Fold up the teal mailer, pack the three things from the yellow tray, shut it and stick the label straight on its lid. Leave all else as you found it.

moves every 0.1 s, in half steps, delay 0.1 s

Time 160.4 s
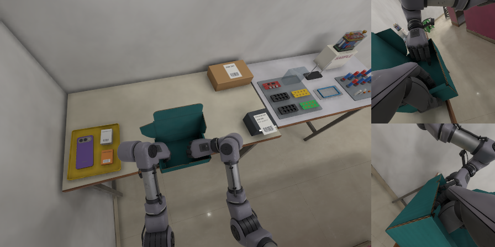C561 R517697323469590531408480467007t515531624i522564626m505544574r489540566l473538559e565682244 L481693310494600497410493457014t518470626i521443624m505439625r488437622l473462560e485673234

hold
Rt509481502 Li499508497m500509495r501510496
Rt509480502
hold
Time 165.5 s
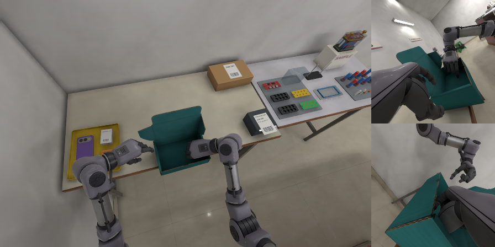C561 R516697322468590531408479467007t516532623i522564626m505544574r489540566l473538559e564682243 L464672311538588529430547446033t515487624i523421625m505456574r489460566l473463560e450678219

Rt505471502 L443508535522498470500
Rt505470502 L448510546523498472500
L455512555520498474500
L475510568512498484500
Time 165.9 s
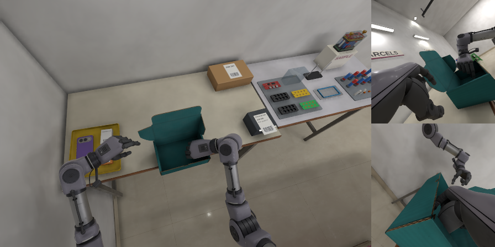C561 R516697322468590531408479467007t516532623i522564626m505544574r489540566l473538559e564683243 L451672320555572543444570455033t515487624i523421625m505456574r489460566l473463560e438673217

Rt505470502 L498506574506500492500
L531504553
Rt505469502 L550504523
L546506486499498501500
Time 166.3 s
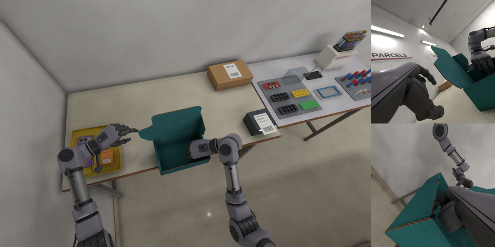C561 R516697322469590531408479467007t516532623i522564626m505544574r489540566l473538559e564683243 L449673335561564547450577460033t515487624i523421625m505456574r489460566l473463560e441661231

L535506455500496500500
L529506439503494497500
Rt505468503 L529508437503492495500
L542508444505488493500
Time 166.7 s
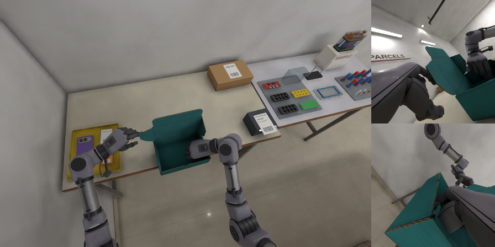C561 R516697322468590531408479467008t515531623i522564626m505544574r489540566l473538559e564682243 L457673328559563550451577459033t515487624i523421625m505456574r489460566l473463560e444673222

L555506457505486493500
L565504474505484493500
Rt505469501 L571500493506482495500i500496501
L570496513503476497500
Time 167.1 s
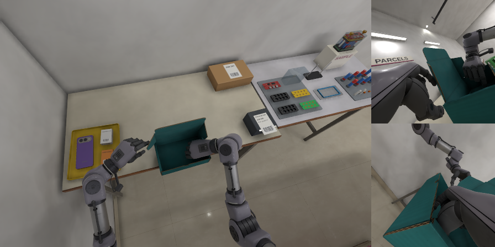C561 R516697322469590531408479467010t515529625i522564626m505544574r489540566l473538559e564682243 L467674320556559558460581457031t515487624i523425625m505456574r489460566l473463560e450685208

L565496528501470499500i501493501
Rt506472501 L550498541500470500500i501494501
L537500550500474500500i501494500
L522504552500480500500
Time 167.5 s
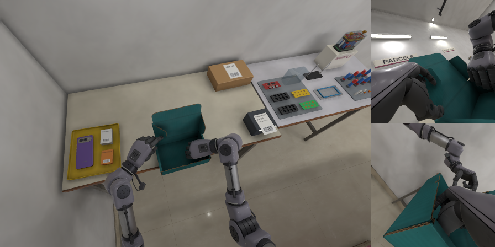C561 R516697322469590531408480467009t514529624i522564626m505544574r489540566l473538559e564682243 L478672326544557569470582451033t515487624i523422626m505456574r489460566l473463560e471691208

Rt506472501 L514506546499486501500i500496500
L508506527499492501500
hold
Rt508474502
